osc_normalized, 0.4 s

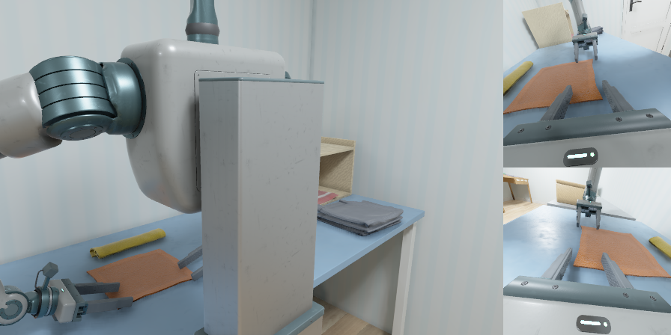R 307 -124 22, 10 95 -31, 100 -9 3, 73. L 322 84 22, -3 -95 -30, -100 4 -4, 75. Base. Camera -522 437 563, 69 -69 -22, -71 -71 1

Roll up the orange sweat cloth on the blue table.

[0.014, 0.022, -0.015, 0.000, 0.000, 0.000, -0.14, 0.021, -0.020, -0.016, 0.000, 0.000, 0.000, -0.17, 0.000, 0.000, 0.000]
